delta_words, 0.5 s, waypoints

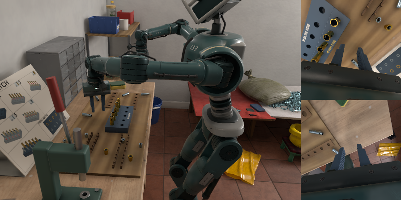R -45 465 1410, 0 100 0, 31 0 95, 32. L -218 497 960, 1 100 0, -95 1 -31, 33. Base. Camera 598, 1 42 91, 100 -3 0

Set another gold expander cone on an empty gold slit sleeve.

R right 0 tipaway 0 L left 61 down 44 near 116 ccw 19 B500500500
